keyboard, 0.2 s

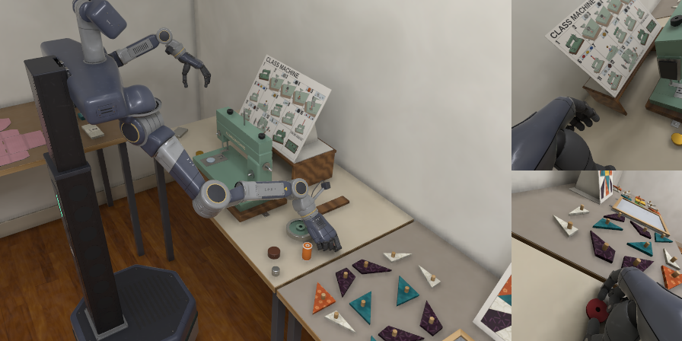R 257 1102 1187, 23 96 15, 55 0 -84, 16, tips 17 25 107, 18 68 107, 6 43 67, -10 40 59, -21 40 54. L -249 827 1891, 3 99 -11, -100 3 -4, 69, tips 15 -5 124, 21 -89 126, 4 -89 126, -13 -89 122, -27 -89 109. Base. Camera 1879, 0 56 83, 100 -1 0

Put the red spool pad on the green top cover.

R> r6 x15 little 0 0 -1 L> x1
